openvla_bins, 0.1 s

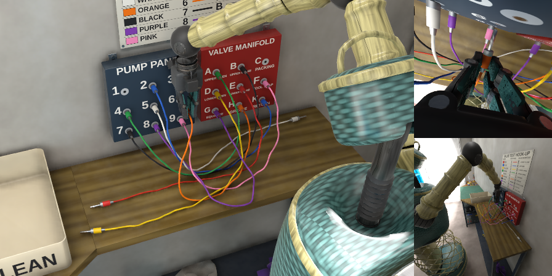R -58 -87 1654, -1 76 65, 93 -24 29, 14. Base. Camera 2007, 1 -77 -64

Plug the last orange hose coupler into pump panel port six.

128 128 128 128 128 128 1 128 128 128
